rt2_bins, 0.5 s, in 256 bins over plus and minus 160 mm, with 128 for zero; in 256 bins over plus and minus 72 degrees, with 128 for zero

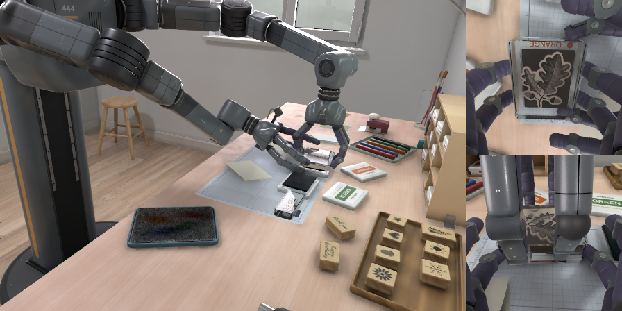R 716 279 36, 93 13 -35, 14 -99 0, 151, tips 22 -87 176, 22 88 176, -22 60 177, -22 -60 177. L 749 286 39, -1 0 -100, -99 -15 1, 81, tips 22 52 176, 22 -47 175, -22 -48 175, -22 52 176. Camera 992 -685 442, -44 81 -39, 87 50 5

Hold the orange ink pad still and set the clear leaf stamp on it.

0 128 128 128 128 128 128 0 128 128 128 128 128 128 128 128 128 128 128 128 128 128 135 128 128 128 82 128 150 129 128 97 131 128 97 131 128 159 131
